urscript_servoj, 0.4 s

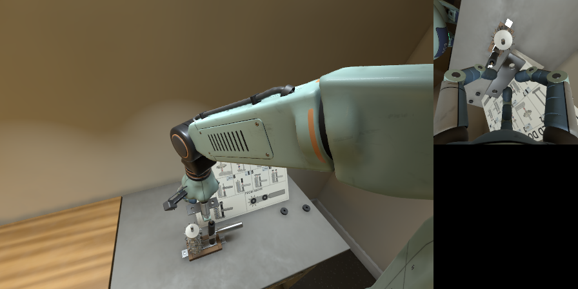R joints -25 -5 119 -5 57 27, 320 145 1090, 2 0 -100, 100 1 2, 32, tips 0 -25 133, 19 15 132, -19 15 132. Torso joints 273. Base. Camera 54 184 1534, 74 -24 -63, -30 -95 0
servoj([-0.4421, -0.0816, 2.0770, -0.0813, 0.9982, 0.4759])
rq_move(197)
set_thumb([0.000, -0.025, 0.133])
set_index([0.019, 0.015, 0.132])
set_middle([-0.019, 0.015, 0.132])
set_torso([0.273])
set_base([0.000, 0.000, 0.0000])

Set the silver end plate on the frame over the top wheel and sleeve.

servoj([-0.4623, -0.0834, 2.1110, -0.0865, 0.9676, 0.5005])
rq_move(224)
set_thumb([0.000, -0.017, 0.130])
set_index([0.016, 0.008, 0.130])
set_middle([-0.017, 0.008, 0.129])
